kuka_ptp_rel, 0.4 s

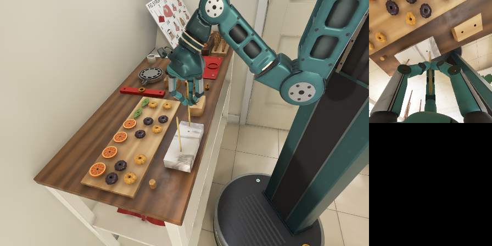R joints 41 -3 135 24 -98 151, 327 -160 994, 0 -1 -100, -100 3 0, 0, tips 0 -9 152, 7 4 152, -6 4 152. Torso joints 783. Base. Camera 478 296 1356, -20 -70 -69, -94 34 -7

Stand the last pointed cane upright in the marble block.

PTP_REL {A1 -2.75, A2 -0.17, A3 -0.37, A4 -1.19, A5 1.05, A6 1.54}
